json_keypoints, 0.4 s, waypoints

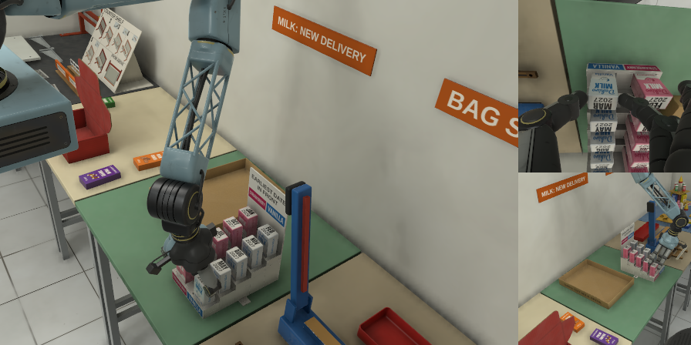R 408 -109 107, 25 3 -97, 9 99 5, 46, tips 0 -38 176, 30 111 167, 0 31 178, -30 112 167. Camera -39 -698 925, 59 57 -57, 73 -67 8
{"arm": {"points": [378.1, -112.1, 222.7, 405.4, -141.4, 104.8, 411.1, -75.8, 108.3], "thumb": [0.0, -38.4, 175.9], "index": [30.3, 110.7, 167.0], "middle": [0.0, 30.8, 178.1], "ring": [-30.3, 111.9, 167.1]}}

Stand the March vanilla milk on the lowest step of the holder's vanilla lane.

{"arm": {"points": [393.3, -99.7, 295.0, 418.0, -135.8, 176.7, 424.9, -58.4, 180.0], "thumb": [0.0, -42.1, 175.9], "index": [30.3, 122.3, 158.8], "middle": [0.0, 38.4, 178.1], "ring": [-30.3, 122.9, 158.4]}}
